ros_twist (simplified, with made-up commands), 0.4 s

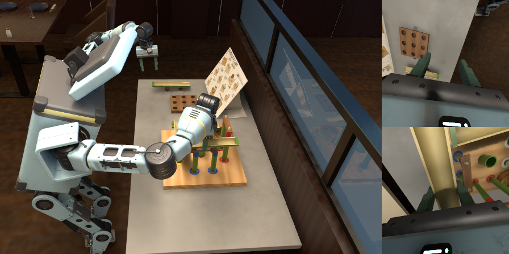R 569 -182 274, 0 -1 -100, 16 99 -1, 47. L 415 411 317, 9 -7 -99, -99 13 -9, 64. Base. Camera 245 -1124 1193, 21 74 -64, 97 -23 5

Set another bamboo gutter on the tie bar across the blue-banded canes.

right_twist: {linear: {x: 0.068, y: 0.129, z: -0.018}, angular: {x: -0.01, y: -0.02, z: 0.07}}
right_gripper: {position: 0.037}
left_twist: {linear: {x: 0.000, y: 0.000, z: 0.000}, angular: {x: 0.00, y: 0.00, z: 0.00}}
left_gripper: {position: 0.064}
cmd_vel: {linear: {x: 0.000, y: 0.000}, angular: {z: 0.000}}
